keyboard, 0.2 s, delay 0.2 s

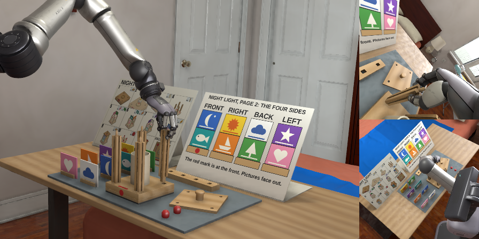R -27 337 1458, 1 100 0, 74 -1 -68, 16, tips 13 24 104, 20 52 106, 5 52 106, -8 35 49. Base. Camera 526, 1 20 98, 100 -4 0

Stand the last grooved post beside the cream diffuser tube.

> f5 x15
